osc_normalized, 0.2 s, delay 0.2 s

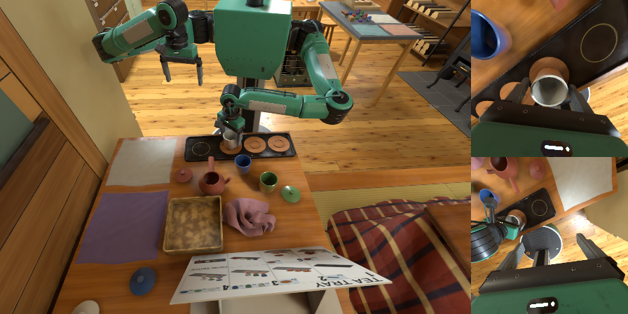R 461 -198 313, 0 0 -100, 0 -100 0, 110. L 475 -21 69, -1 0 -100, -50 -87 0, 82. Base. Camera 1134 102 725, -64 -10 -76, -17 98 2

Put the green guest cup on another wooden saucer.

[0.000, 0.000, 0.000, 0.000, 0.000, 0.000, -1.00, 0.000, 0.003, 0.032, 0.000, 0.000, 0.000, -0.63, 0.000, 0.000, 0.000]
